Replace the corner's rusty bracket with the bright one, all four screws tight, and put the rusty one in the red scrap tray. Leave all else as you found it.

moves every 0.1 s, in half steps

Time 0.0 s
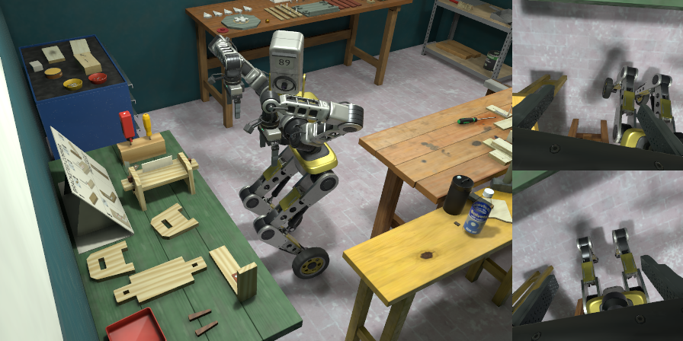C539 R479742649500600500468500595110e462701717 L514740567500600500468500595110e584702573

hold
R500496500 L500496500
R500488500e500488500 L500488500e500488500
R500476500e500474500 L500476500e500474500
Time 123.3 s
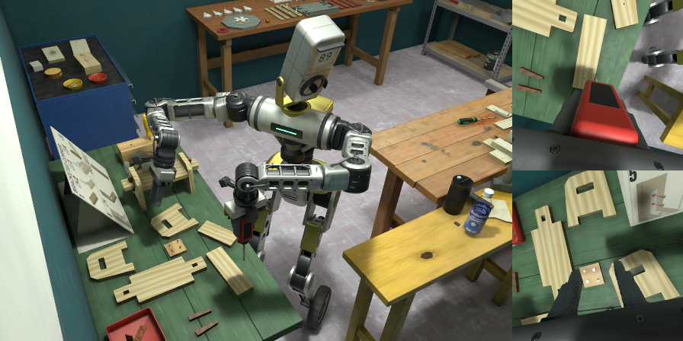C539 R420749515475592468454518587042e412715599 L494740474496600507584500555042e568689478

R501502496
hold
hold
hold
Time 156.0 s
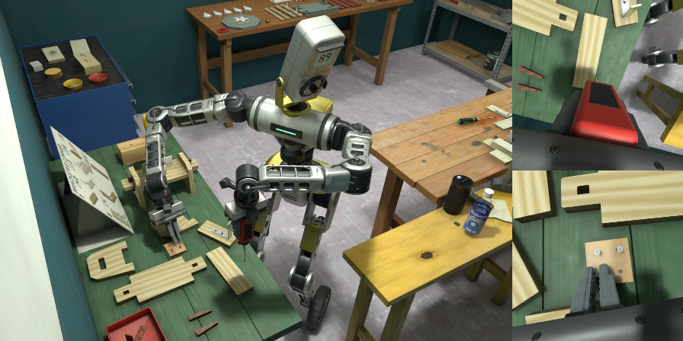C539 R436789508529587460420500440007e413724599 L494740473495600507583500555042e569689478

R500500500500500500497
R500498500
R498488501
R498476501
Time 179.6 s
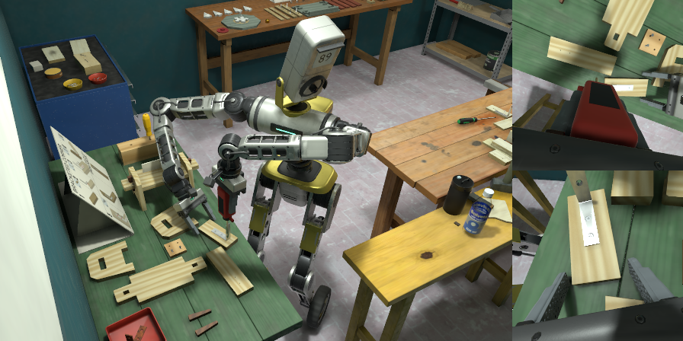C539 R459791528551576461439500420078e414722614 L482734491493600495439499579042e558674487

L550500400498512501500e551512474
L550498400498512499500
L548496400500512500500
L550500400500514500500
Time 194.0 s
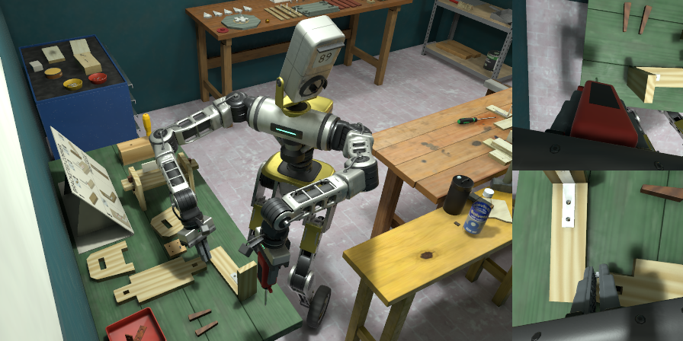C539 R467779479527593475435499424007e424722559 L510738433492600497461500592042e573687478

R585490453503484505500e558486421
R587492452503484505500
R585496455503484505500
R569510463503488505500
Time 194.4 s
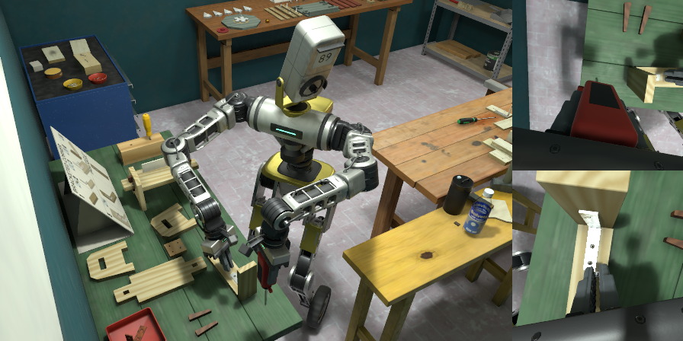C539 R485777469526595481444499417007e438720543 L510738433492600497461500592042e573687478

R551522472503490503500
R527530485
R509526495
R500516500
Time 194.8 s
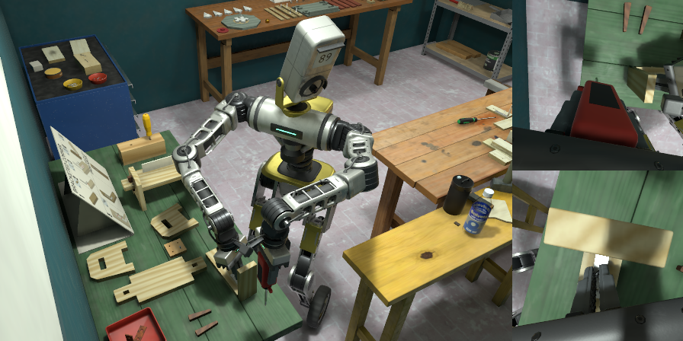C539 R492783465526595484448499415007e446723538 L510738433492600497461500592042e573687478

hold
R500500500
hold
hold
R498504501
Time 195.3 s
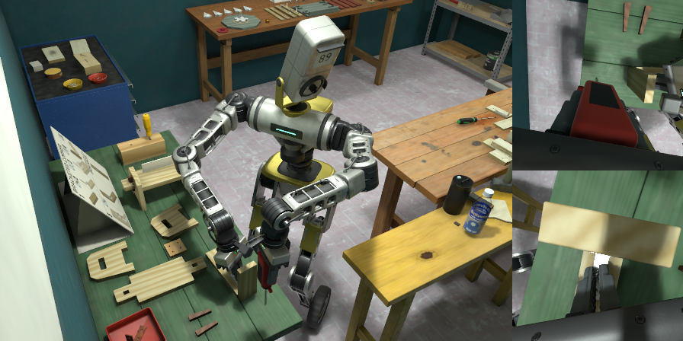C539 R492783465526595483448499415007e446723538 L510738433492600497461500592042e573687478

R497510503
R497512503
R498510501
R500508500
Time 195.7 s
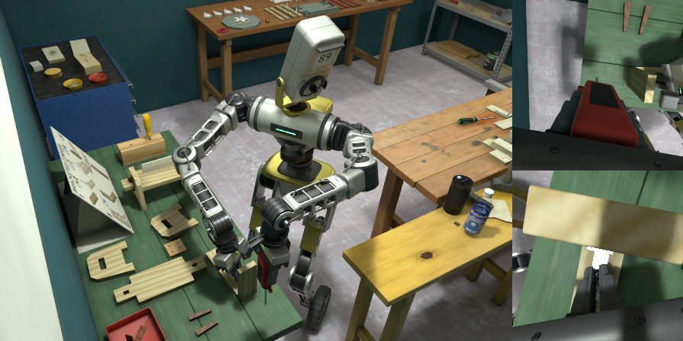C539 R491785465526595483448499415007e445724538 L510738433492600497461500592042e573687478

R500508500501500502500
hold
hold
hold
R500500500500524500500
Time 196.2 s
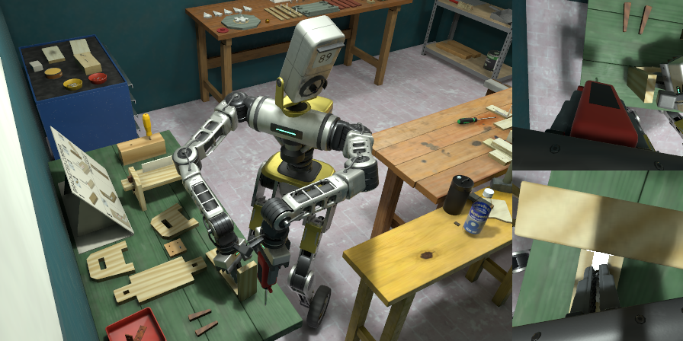C539 R492787465525595484448499415007e446725538 L510738433492600497461500592042e573687478

R500500500500546500500
R499500498498556501500e489488505
R498500499498556501500
R498500499500556500500
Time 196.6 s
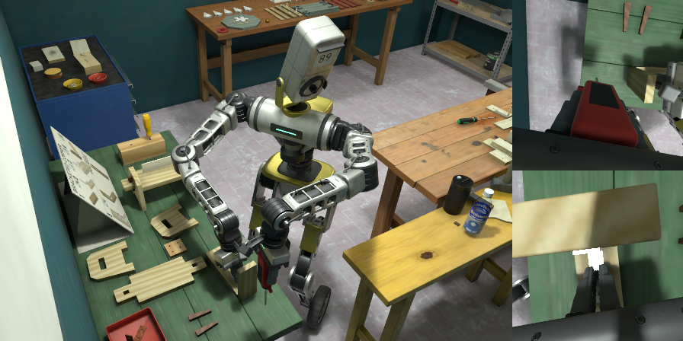C539 R491787465517595475421498439007e444723539 L510738433492600497461500592042e573687478

R498500499499558498500
R498500501500558500500
R498500501500554500513
R500500500500534500500
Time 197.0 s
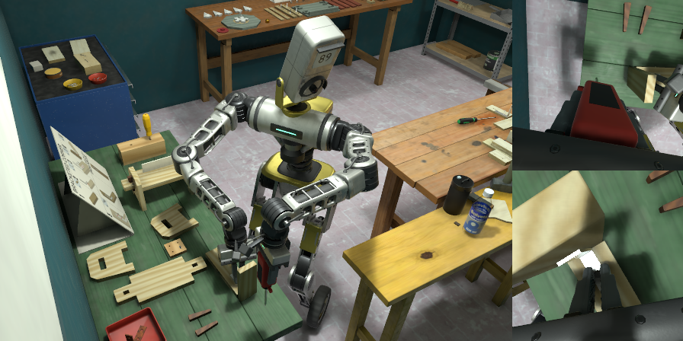C539 R491787465506595470403498476020e445723538 L510738433492600497461500592042e573687478

hold
hold
R500496500
R500478500
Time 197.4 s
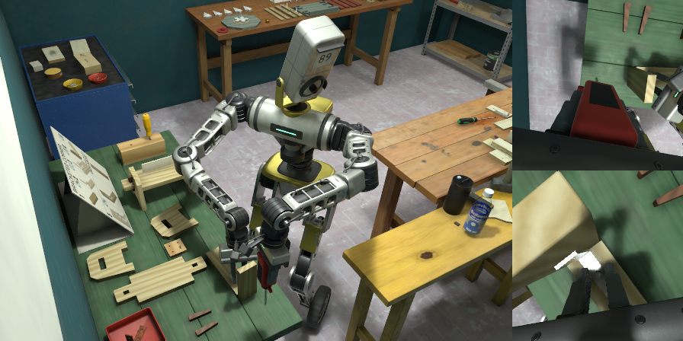C539 R491787465504595470402498482020e446723538 L510738433492600497461500592042e573687478

R500460500
R501466502
hold
hold
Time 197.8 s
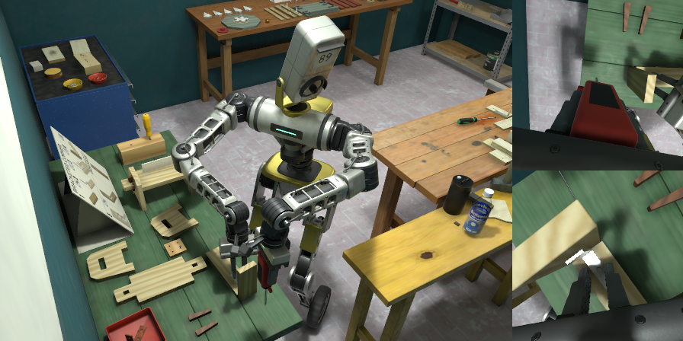C539 R491781465504595470402498481020e445720538 L510738433492600497461500592042e573687478

hold
R467498523500492500500e465490524
R432494547500484500500
R415496560499480498500
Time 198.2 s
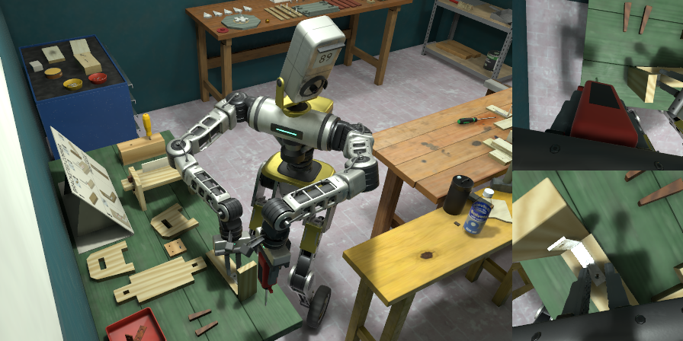C539 R484780469505595470403498476020e438719543 L511738433492600497461500592042e573687478

R417500561501478498500
R418502559502478499500
R416502559500478500500
R417504561499478498500e449494580
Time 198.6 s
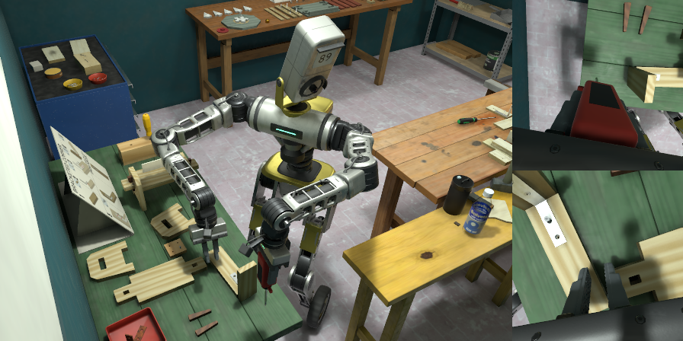C539 R466780482511595471408499461020e424719559 L510738433492600497461500592042e573687478

R416504559502478499500e457490578
R418504559502480499500e464492576
R418506559500480500500e470492574
R424512555500480500500e477496568
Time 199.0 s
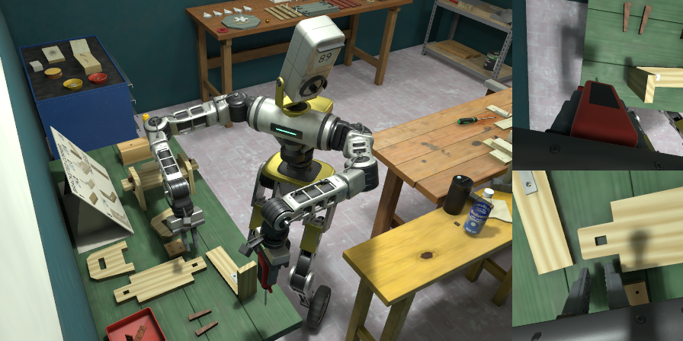C539 R451781493516595473414500449020e415717576 L510738433492600497461500592042e573687478

R436518546500484500500
R464514526500490500500
hold
R500500500
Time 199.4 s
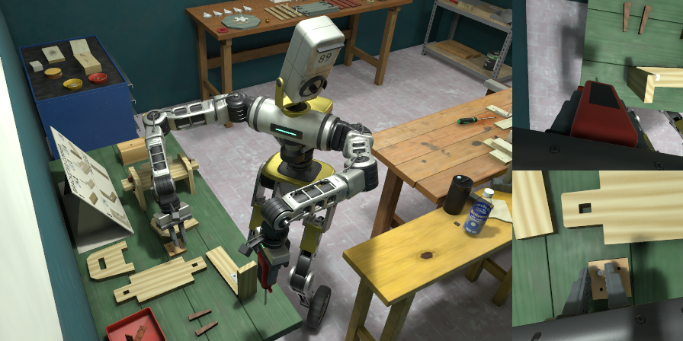C539 R440784501518595475420500440020e413718584 L510738433492600497461500592042e573687478

R500500500
R500502500499500498500
R500510500492500494500
R499520502484502488500
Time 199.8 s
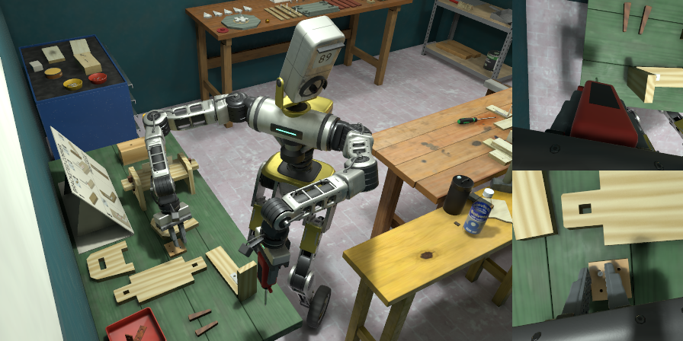C539 R440785501520594473420500440020e413718585 L510738433492600497461500592042e573687478

R499524504479502483500
R499522502479500483500
R500514500487500489500
hold
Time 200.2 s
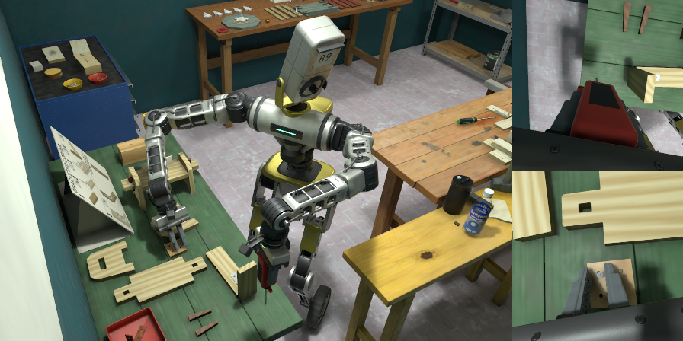C539 R440789501530587461419501441020e413722592 L510738433492600497461500592042e573687478

hold
hold
R501498502498500501500
R501498502498500501497
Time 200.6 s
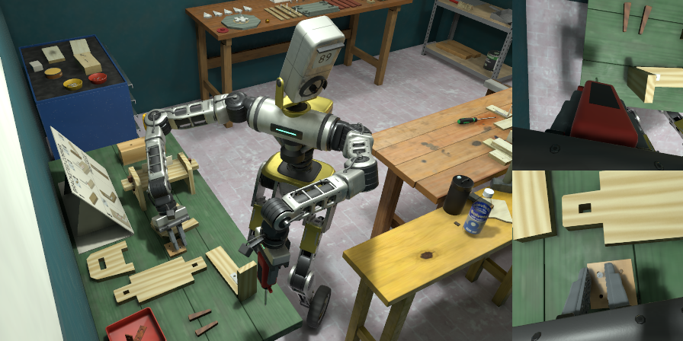C539 R440789502530587460419500441020e413722592 L510738433492600497461500592042e573687478

hold
R500500500500500500497
hold
R500500500500500500497
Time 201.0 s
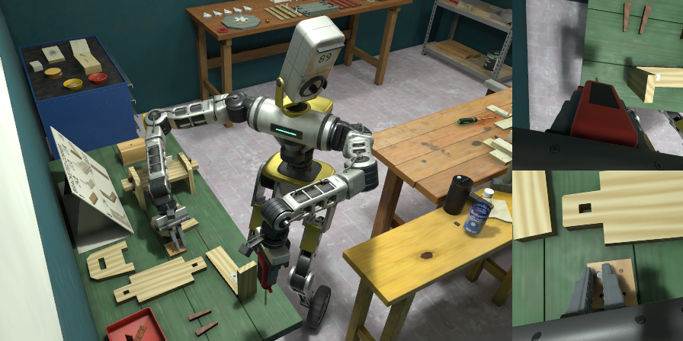C539 R440789501530587460419500441011e413722592 L510738433492600497461500592042e573687478

hold
R500500500500500500497
hold
R500500500500500500497
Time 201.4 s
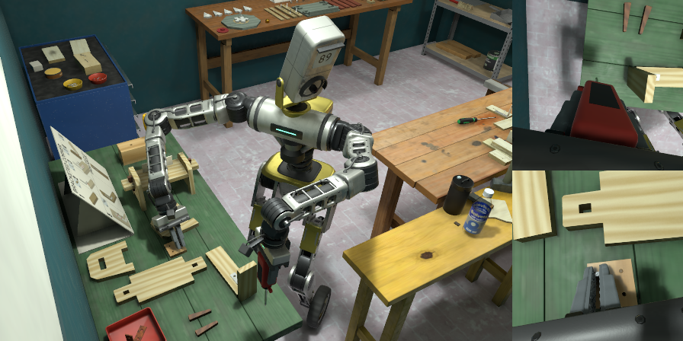C539 R440789501530587460419500441007e413722592 L510738433492600497461500592042e573687478

hold
hold
hold
R500486500
R500476500
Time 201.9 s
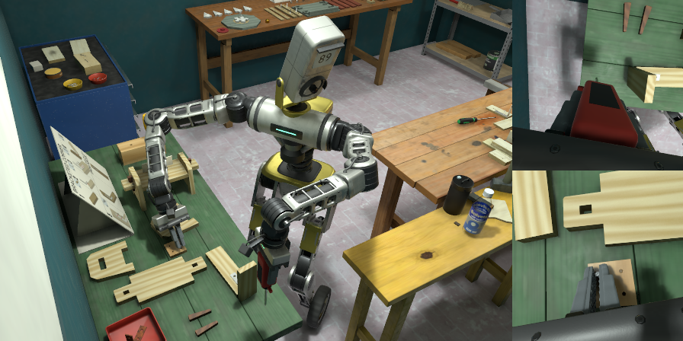C539 R440787501530587460419500441007e413722592 L510738433492600497461500592042e573687478

R500480500
R501492502
hold
hold
R528484482503492503500
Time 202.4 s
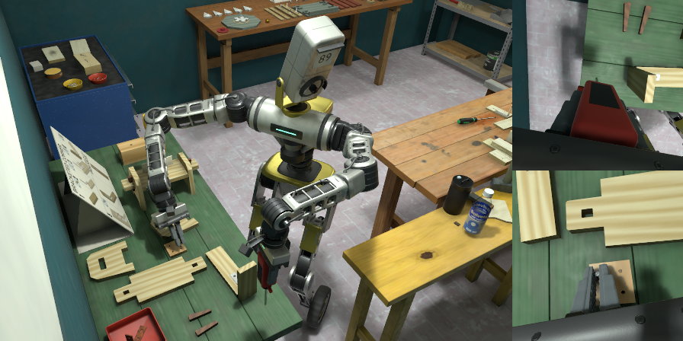C539 R440785502530587460419500441007e412721593 L510738433492600497461500592042e573687478

R558468462505486505500
R577468448508482506500
R582482449508482506500e521494414
R584488449508480506500e528492410
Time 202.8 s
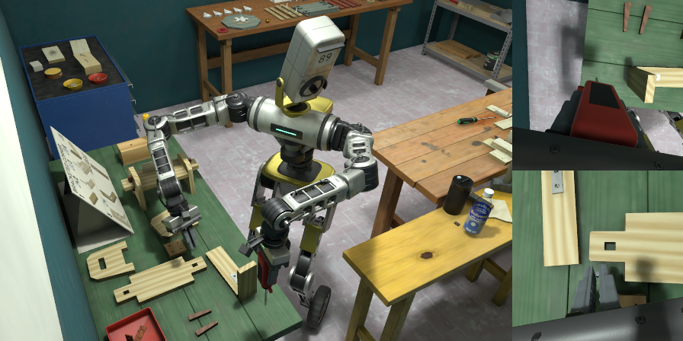C539 R455780492530590468427500432007e415720578 L510738433492600497461500592042e573687478

R583490447508480506500e537492405
R583490447508482506500
R583490447506482507500
R583490447506480507500
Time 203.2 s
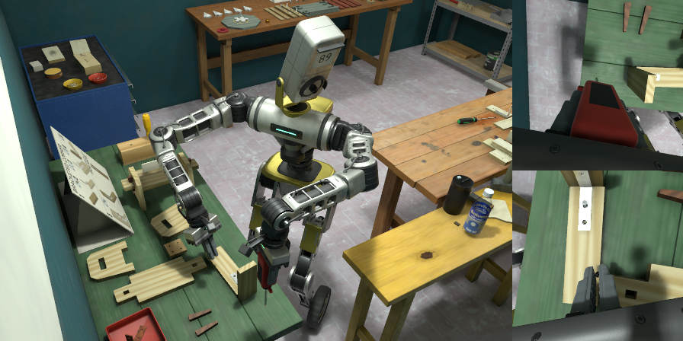C539 R472778481530593477437501422007e424719558 L510738433492600497461500592042e573687478

R580492450508482506500
R567506457506484507500
R551522468503488505500
R526530483
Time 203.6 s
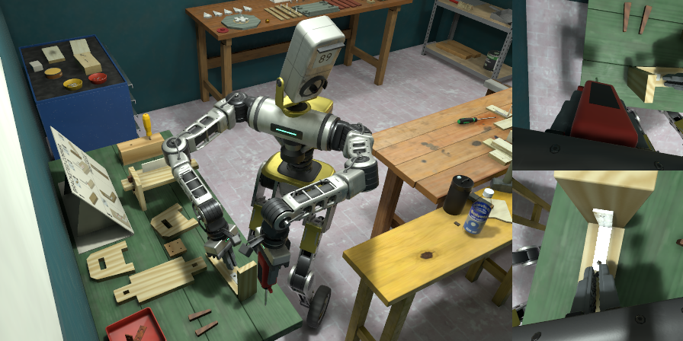C539 R485778472528595485446502416007e438720543 L511738433492600497461500592042e573687478

R509526495500498500500
R500516500
hold
hold
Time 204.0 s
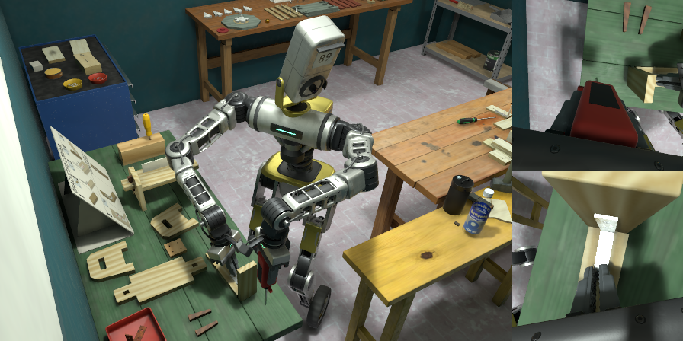C539 R488783471528595486448503415007e439722542 L510738433492600497461500592042e573687478

hold
R498504501
R498510501
R498512501e501498498
R500508500
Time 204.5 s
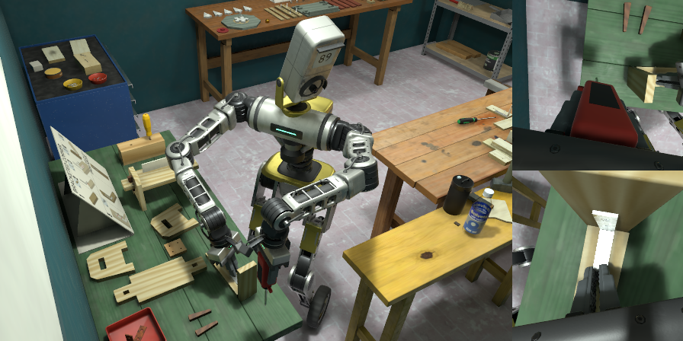C539 R487785471528595486448503415007e439722542 L510738433492600497461500592042e573687478

R500506500
R501508502
hold
hold
